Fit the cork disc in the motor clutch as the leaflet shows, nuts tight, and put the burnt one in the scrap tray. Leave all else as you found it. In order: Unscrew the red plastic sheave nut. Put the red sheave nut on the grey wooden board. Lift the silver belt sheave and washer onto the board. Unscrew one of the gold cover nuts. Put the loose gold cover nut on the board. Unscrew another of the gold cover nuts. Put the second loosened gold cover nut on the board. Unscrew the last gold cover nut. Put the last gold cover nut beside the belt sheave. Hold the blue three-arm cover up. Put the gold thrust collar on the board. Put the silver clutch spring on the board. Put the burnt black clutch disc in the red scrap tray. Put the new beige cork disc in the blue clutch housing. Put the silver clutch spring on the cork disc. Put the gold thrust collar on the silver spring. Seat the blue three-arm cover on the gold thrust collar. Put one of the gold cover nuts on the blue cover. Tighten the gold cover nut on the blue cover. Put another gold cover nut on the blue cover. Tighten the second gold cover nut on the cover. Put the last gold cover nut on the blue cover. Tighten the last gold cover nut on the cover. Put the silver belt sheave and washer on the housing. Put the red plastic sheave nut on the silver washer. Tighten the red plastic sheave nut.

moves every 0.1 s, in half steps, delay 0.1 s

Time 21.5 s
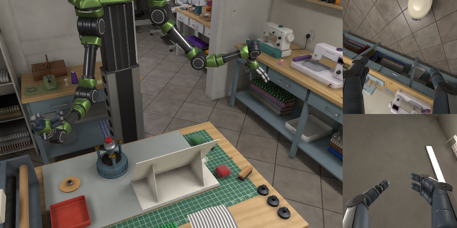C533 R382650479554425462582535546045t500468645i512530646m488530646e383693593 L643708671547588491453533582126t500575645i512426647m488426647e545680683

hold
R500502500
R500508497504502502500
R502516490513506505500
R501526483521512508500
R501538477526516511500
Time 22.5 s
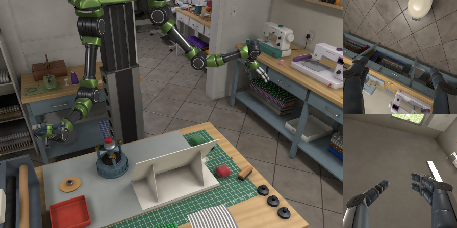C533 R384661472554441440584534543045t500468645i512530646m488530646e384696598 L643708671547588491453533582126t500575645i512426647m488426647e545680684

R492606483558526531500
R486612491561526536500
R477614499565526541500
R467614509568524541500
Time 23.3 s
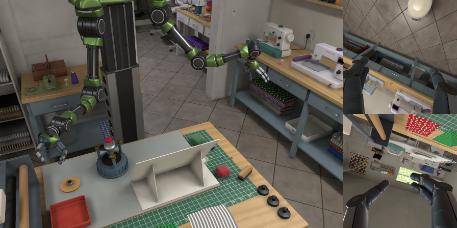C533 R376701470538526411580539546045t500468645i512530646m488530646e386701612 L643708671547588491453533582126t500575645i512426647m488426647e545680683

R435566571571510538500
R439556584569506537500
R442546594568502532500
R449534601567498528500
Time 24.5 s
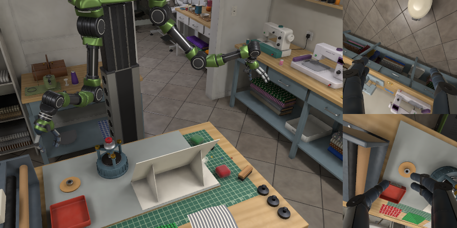C533 R352721518502599489563508578045t500468645i512530646m488530646e384701614 L643708671547588491453533582126t500575645i512426647m488426647e545680683

R496494534515496502500
R496498520508498500500
hold
hold
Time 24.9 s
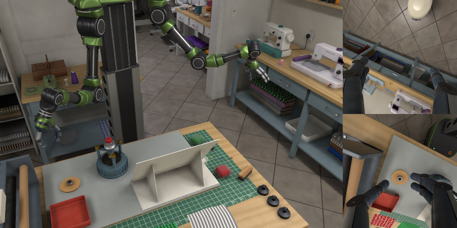C533 R351720525500600500560500580045t500468645i512530646m488530646e384701614 L643708671547588491453533582126t500575645i512426647m488426647e545680683

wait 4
R500500500
hold
hold
hold
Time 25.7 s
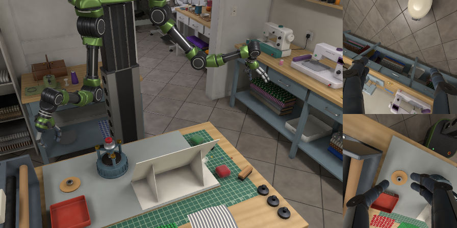C533 R351720525501600500560499580045t500468645i512530646m488530646e384701613 L643708671547588491453533582126t500575645i512426647m488426647e545680683

L491504481497496494500t500497500i500504500m500504500
R496500501501500501500 L480510458496492487500t500488500i500512500m500512500
L468516427494488479500t500488500i500512500m500512500
L456520405491484473500t500489500i500511500m500511500
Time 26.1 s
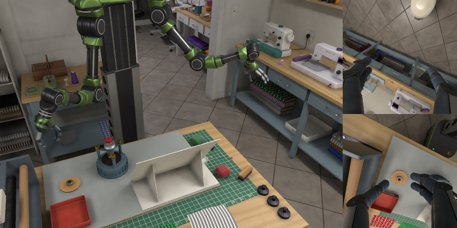C533 R351720525500600501560499580045t500468645i512530646m488530646e384701613 L641709666552585492452537580116t500567646i512435647m488435647e544681682

L445524393486480470500t500489500i500511500m500511500
R499500501 L438524391483478472500t500489500i500511500m500511500
L431524395480476475500t500489500i500511500m500511500
L425524398478476479500t500489500i500511500m500511500
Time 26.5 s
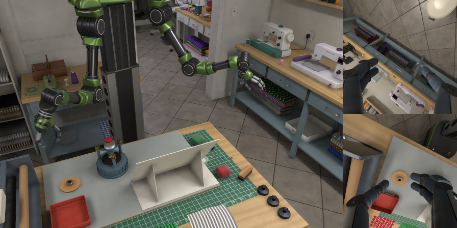C533 R350720525500600501560499580045t500468645i512530646m488530646e384701613 L632713647567574493450551570089t500554646i512448647m488448647e532688677

L419528403477476483500t500489500i500511500m500511500
L415528407475474490500t500489500i500511500m500511500
L412530413476474495500t500489500i500512500m500512500
L409532416476474500500t500488500i500512500m500512500
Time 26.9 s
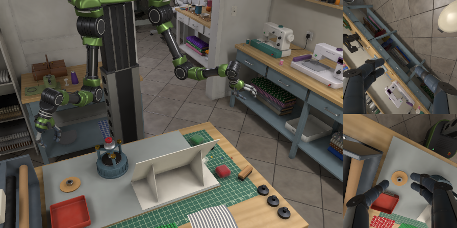C533 R350720525500600501560499580045t500468645i512530646m488530646e384701613 L618718629575566495446565553062t500540646i512461647m488461647e521693673

L407534417479474503500t500495499i500504499m500504499
L407534420480474508500t500483495i500513497m500513497
L405534424483476511500t500495499i500504499m500504499
L404532425482476513500t500485496i500512498m500512498
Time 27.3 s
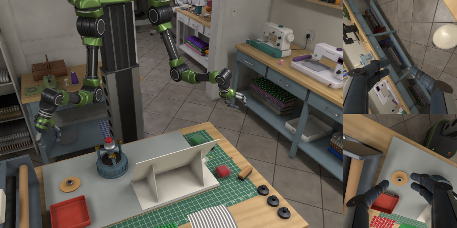C533 R350720525500600501560499580045t500468645i512530646m488530646e384701613 L602724613574567498437570535036t500526644i512473645m488473645e514695670

L401530425485478516500t500505502i500497501m500497501
L401528425488480516500
L401526428491482519500
L400522429494484520500
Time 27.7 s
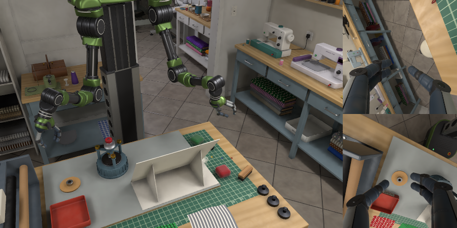C533 R350720525500600501560499580045t500468645i512530646m488530646e384701613 L584730599568573503428566520037t500527645i512473646m488473646e510694664

L398518428494486520500
L397514429495488521500
L395510431496490520500
L395508433496490520500
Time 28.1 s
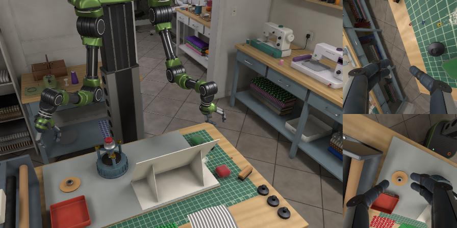C533 R350720525500600501560499580045t500468645i512530646m488530646e384701613 L566734586558581506419557511041t500529645i512472646m488472646e507691657

L394504435498492518500
L392500436498494518500
L391496438498496518500
L391494440498496518500
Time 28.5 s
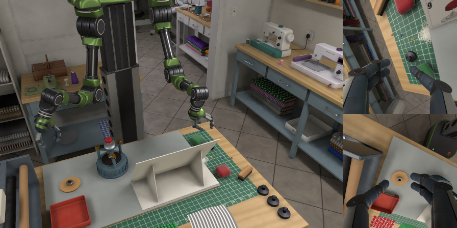C533 R350720525500600501560499580045t500468645i512530646m488530646e384701613 L546735573549587508413548506041t500529645i512472646m488472646e504687649

L389490442498498518500
L389488445499498517500
L386486447499498517500
L386484450499498517500
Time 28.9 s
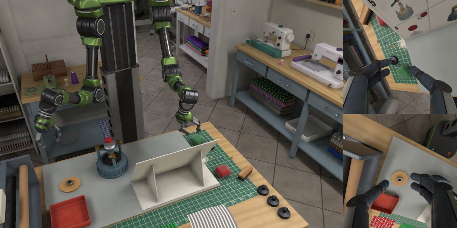C533 R350720525500600501560499580045t500468645i512530646m488530646e384701613 L526733561539592508408539504041t500529645i512472646m488472646e499683641

L384480454498500515500
L384478457498500515500
L381478460498502515500
L381476463498502515500
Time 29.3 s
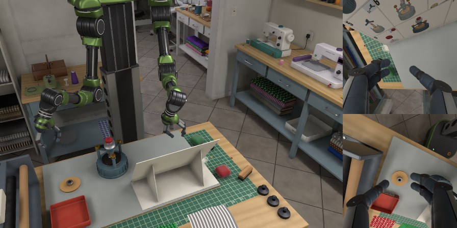C533 R350720525500600501560499580045t500468645i512530646m488530646e384701613 L505730552531595508405531504041t500529645i512472646m488472646e493677634

L381476465497502514500
L380474470497502514500
L379472472497502514500
L381472477497502514500
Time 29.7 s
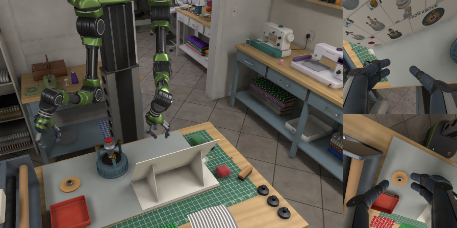C533 R350720525500600501560499580045t500468645i512530646m488530646e384701613 L483726545523597506403523504041t500529645i512472646m488472646e486672628

L379470481497502514500
L379470484497502514500
L377468488497502514500
L377468491497502514500
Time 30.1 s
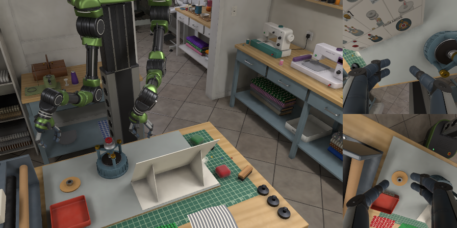C533 R350720525500600501560499580045t500468645i512530646m488530646e384701613 L461721540515599504401515505041t500529645i512472646m488472646e478666624

L377466494497502514500
L378466498497502514500
L380466502497502514500
L387466504495502513500
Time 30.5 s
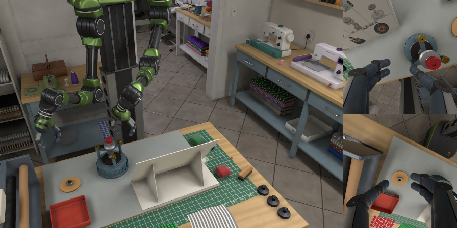C533 R350720525500600501560499580045t500468645i512530646m488530646e384701613 L438716538507600502400507506041t500529645i512472646m488472646e469661622

L406472505497502511500
L432478503497502508500
L463488504
hold
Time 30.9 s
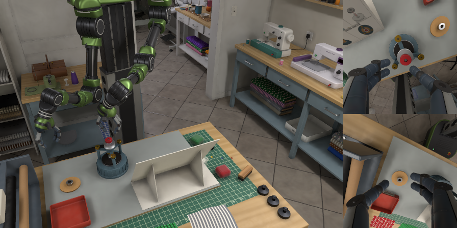C533 R350720525500600501560499580045t500468645i512530646m488530646e384701613 L422711538501600500400501507041t500529645i512472646m488472646e462656621

L498498504
hold
hold
hold
hold
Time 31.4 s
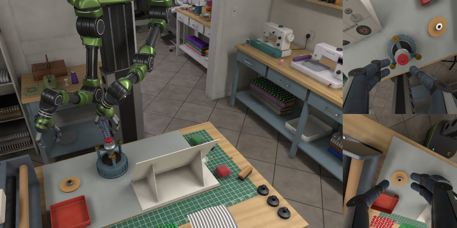C533 R350720525500600501560499580045t500468645i512530646m488530646e384701613 L421711538500600500400500508041t500529645i512472646m488472646e461656621

R501496504 L503496506
L502496509
hold
hold
hold
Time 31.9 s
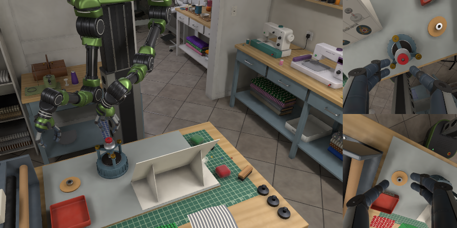C533 R350720525500600501560499580045t500468645i512530646m488530646e384701613 L421711538500600500400500508041t500529645i512472646m488472646e461657621

R503498503 L501498504
R507498505 L505498506 B500499499
R513498505 L512498508500498500500 B500497498
R517498506 L517498509 B500495497
R521498505500498500500 L522498509500498500500 B500494496
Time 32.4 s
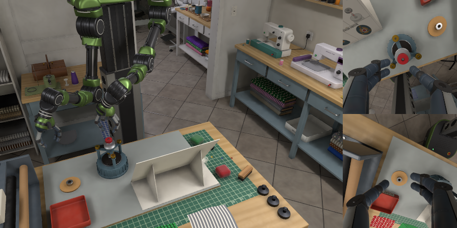C533 R351720525500600501561499580045t500468645i512530646m488530646e384701613 L421711539500600500400500508041t500529645i512472646m488472646e461658621

R527498505 L528498512500498500500 B500492495
R535498506500496500500 L535498514 B500491494
R541498506 L538498517500496500500 B499489493
R545498507499496499500 L543498517 B499488492
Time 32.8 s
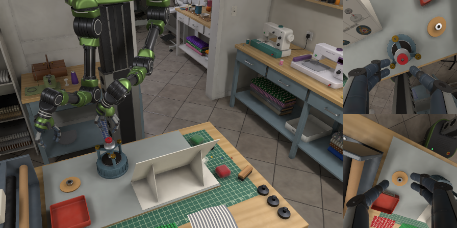C533 R350720525500600501561499579045t500468645i512530646m488530646e381702614 L421711538500600500400500508041t500529645i512472646m488472646e460662621

R549498509499496499500 L549498520500496500500 B500487492
R553498511500496500500 L552498520500496500500 B500487491
R558498509500496500500 L556500522500494500500 B500485490
R560498510500496500500 L559500522500494500500 B499485490
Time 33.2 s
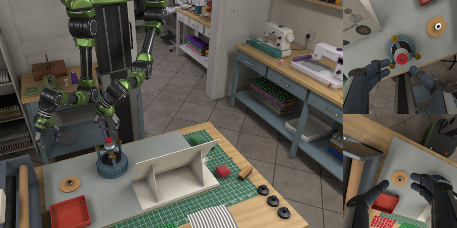C533 R350720525500600501561499579045t500468645i512530646m488530646e377703614 L420711538500600500400500508041t500529645i512472646m488472646e458668620

R560498510501494499500 L557498524500494500500 B499484490
R562498511501494499500 L560498524 B500484489
R563496510499494499500 L560498524500496500500 B500484489
R563498510500494500500 L561500522501494499500 B499484490
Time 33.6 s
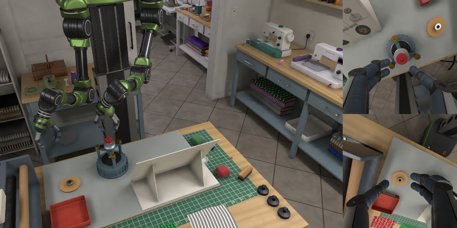C533 R349720525500600501561499579045t500468645i512530646m488530646e371703615 L420711538500600499400500508041t500529645i512472646m488472646e455675620

R563498510 L561498522 B499484490
R562498511500496500500 L560498524501494499500 B500485490
R559498511499496499500 L556498522 B500485490
R556498508500494500500 L554500521500496500500 B500486491
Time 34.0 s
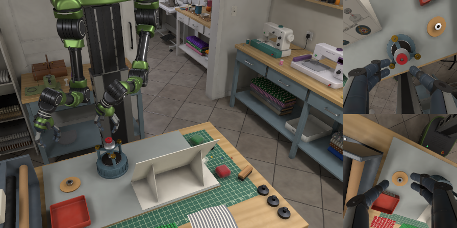C533 R350720525500600501561499579045t500468645i512530646m488530646e365704615 L420711538500600500400500508041t500529645i512472646m488472646e453679619

R552498509 L550498519500496500500 B500487491
R548498508500496500500 L547498519500496500500 B499488492
R545498507499496499500 L543498517500496500500 B499489493
R539498507 L538498517500496500500 B500490494
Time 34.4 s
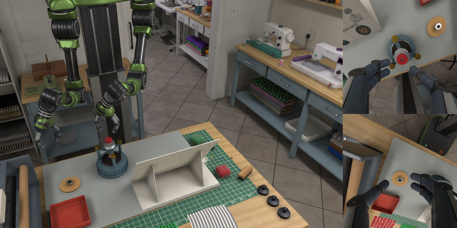C533 R350720525500600501561499579045t500468645i512530646m488530646e360704615 L420711538500600500400500508041t500529645i512472646m488472646e450683618

R535498508500496500500 L532498514 B500492495
R530498505 L528498510500498500500 B500494496
R521498505 L524500508 B500495496
R515498505 L518500508 B500496497
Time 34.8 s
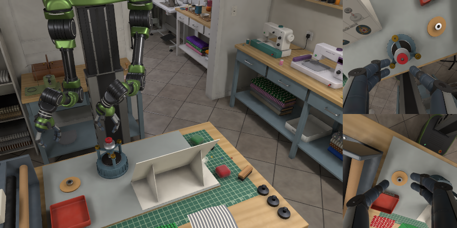C533 R350720525500600501560499580045t500468645i512530646m488530646e357704615 L421711539500600500400500507041t500529645i512472646m488472646e449685618

R510498505
hold
hold
hold
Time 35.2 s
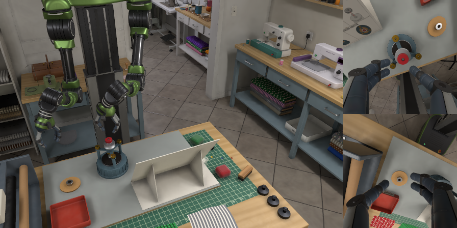C533 R351720525500600501561499579045t500468645i512530646m488530646e356704615 L421711539500600500400500508041t500529645i512472646m488472646e448685618

hold
L500498503
hold
hold
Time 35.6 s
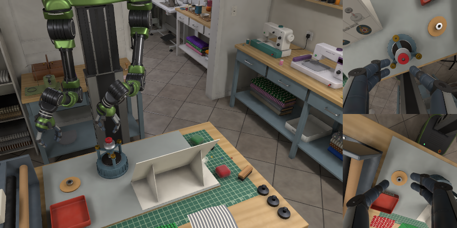C533 R351720525500600501561499579045t500468645i512530646m488530646e356704615 L421711539500600500400500508041t500529645i512472646m488472646e448685618

hold
L498508504500510500500
L496518504500520500500
L493528504500528500500
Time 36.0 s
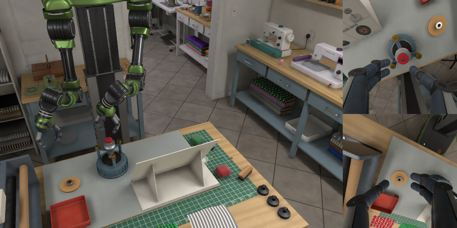C533 R351720525500600501561499579045t500468645i512530646m488530646e356704615 L421712539500600500401500511041t500529645i512472646m488472646e448685618

L491534505500534500500
L490538507500538500500
L490538507499538501500
L493540507499532501500
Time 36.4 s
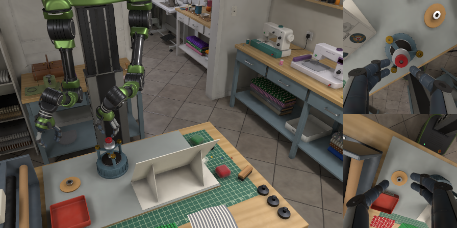C533 R351720525500600501561499579045t500468645i512530646m488530646e356704615 L419718539500600500405500532041t500529645i512472646m488472646e447684617

L496542504500522500500
L498540504500512500500
L500532503500506500500t500496500i500503500m500503500
L501522504i500504500m500504500
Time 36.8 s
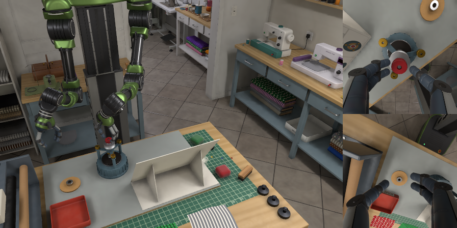C533 R351720525500600501561499579045t500468645i512530646m488530646e356704615 L418726539500600500410500544040t500529645i512472646m488472646e446684616

L500512503t500496500
Lt500496500i500504500m500504500
Lt500496500i500504500m500504500
Lt500496500m500500501
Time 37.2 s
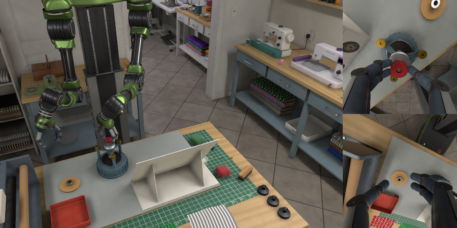C533 R351720525500600501561499579045t500468645i512530646m488530646e356704615 L418728539500600500410500544031t500524645i512476646m488476646e446684617

Lt500499500i500499500
Lt500493498i500504499m500506499
L503498503500492500500t500487495i500509497m500511496
L503498503500456500500t500489496i500509498m500510497
L501498501500414500500t500488496i500509498m500510497
L501498501499384501500t500487496m500510497
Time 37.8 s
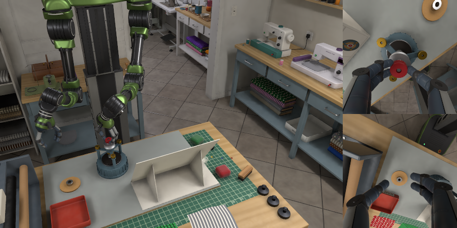C533 R351720525500600501561499579045t500468645i512530646m488530646e356704615 L418728539500600500407500537027t500522645i512478646m488477646e447685618

L503498503499372501500t500485494i500509497m500512496
L503498503499370501500t500483494i500511497m500514496
L503498503499370501500t500483493i500512496
L503498503499370501500
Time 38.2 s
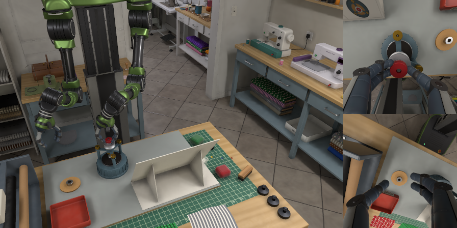C533 R351720525500600501561499579045t500468645i512530646m488530646e356704615 L418728539500600501407500465026t500522645i512479646m488477646e448692628

L503498503497376500500t500487495i500509497m500510497
L500498503497416500500t500496499i500503499m500504499
L500498503497468500500t500501500i500499500m500499500
L498498504499534499500t500502500i500498500m500498500
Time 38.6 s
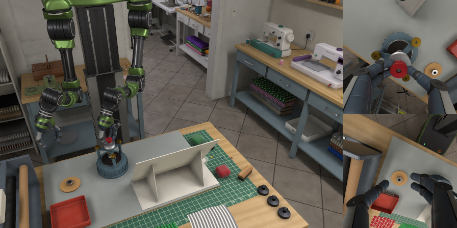C533 R351720525500600501561499579045t500468645i512530646m488530646e356704615 L418728539500600500453500412027t500522645i512479646m488477646e446696636

L498498504500584500500t500503500i500497500m500497500
L500498503500614500500t500504500i500496500m500496500
L500498503499626501500m500497500
L500498503499628501500
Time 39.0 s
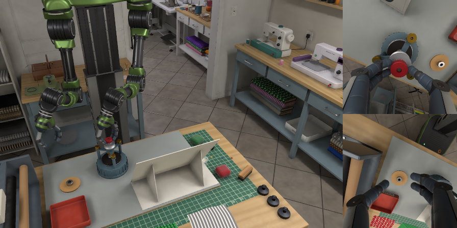C533 R351720525500600501561499579045t500468645i512530646m488530646e356704615 L418728539501600500424501435034t500526645i512475646m488474646e447695633

L500498503499628501500t500497500i500503500m500504500
L501496504501628501500
L501496504501620501500i500504500m500504500
L500496503501584501500t500497500i500504500m500504500
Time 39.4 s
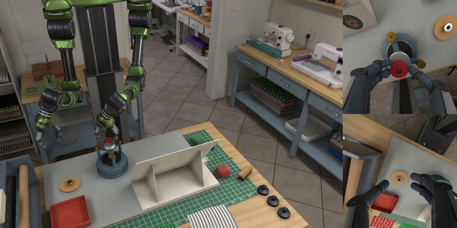C533 R351720525500600501561499579045t500468645i512530646m488530646e356704615 L418728539501600499400501509033t500525645i512476646m488475646e447689623

L500498503501534501500t500501500m500505500
L501498501500468500500t500498500i500501500m500502500
L501498501500414500500t500490497i500506498m500508498
L501498504500384500500t500482494i500511497m500513496
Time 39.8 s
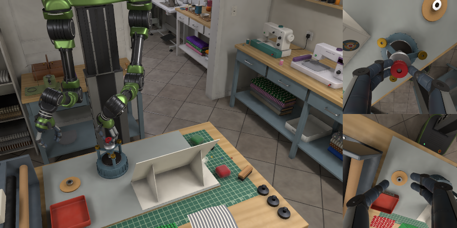C533 R351720525500600501561499579045t500468645i512530646m488530646e356704615 L418728539500600500407500537030t500525645i512478646m488477647e447685618

L501498504500374500500t500482493i500512496m500514495
L501498501499372501500t500482493i500513496m500516494
L501498501499370501500m500516495
L501498504499370501500
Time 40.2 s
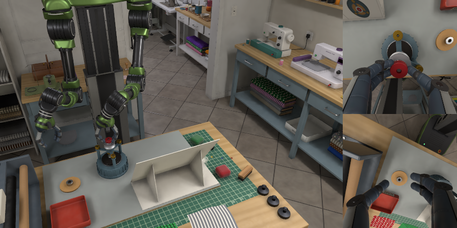C533 R351720525500600501561499579045t500468645i512530646m488530646e356704615 L418728539501600501407501464027t500522644i512479646m488478646e448692628

L500498503497378500500t500487496i500510497m500512496
L500496503497416500500t500495499i500503499m500504499
L500496503497468500500t500501500i500499500m500499500
L500498503497534500500t500502500i500498500m500498500
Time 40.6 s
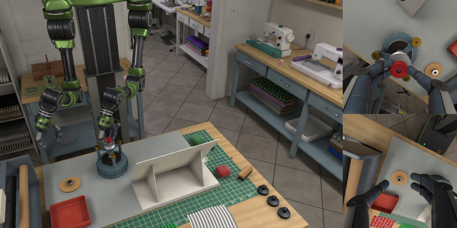C533 R351720525500600501561499579045t500468645i512530646m488530646e356704615 L419728539500600501453501412027t500523645i512479646m488478646e446696635

L498498504499584499500t500503500i500497500m500497500
L500498503500614500500t500503500i500497500m500496500
L500498503500624500500m500497500
L501498501500628503500i500497500m500498500
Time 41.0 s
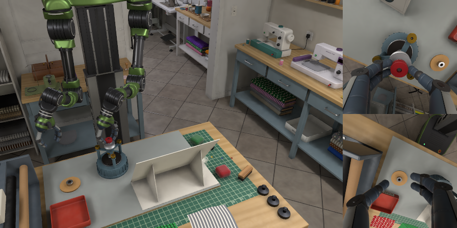C533 R351720525500600501561499579045t500468645i512530646m488530646e356704615 L418728539501600500424501435034t500526645i512476646m488474647e447695633

L500498503500628503500t500497501i500503501m500505500
L500496503500628503500
L501496504501620501500t500496500i500504500m500505500
L501496504501584501500t500499500i500501500m500501500
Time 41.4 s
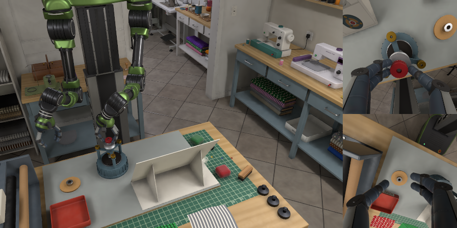C533 R351720525500600501561499579045t500468645i512530646m488530646e356704615 L418728539501600499400501509032t500525645i512476647m488476647e447689623

L500496503501534501500t500493498i500506498m500506498
L500498503500468500500t500487496i500510497m500510497
L501498501500416500500t500487495m500511496
L503498503500384500500t500487495i500510497m500512496
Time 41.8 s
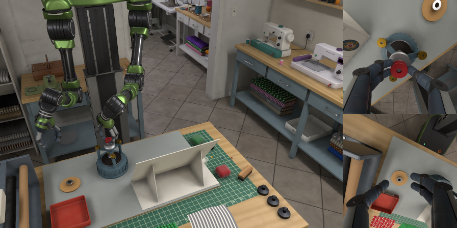C533 R351720525500600501561499579045t500468645i512530646m488530646e356704615 L418728539500600500407500537028t500523645i512478646m488477647e447685618

L501498501500374500500t500487496
L501496501500370500500t500485495i500511496m500513496
L501496501499370501500t500483494i500513496m500515495
L500496503497370500500t500482493i500514496m500516495
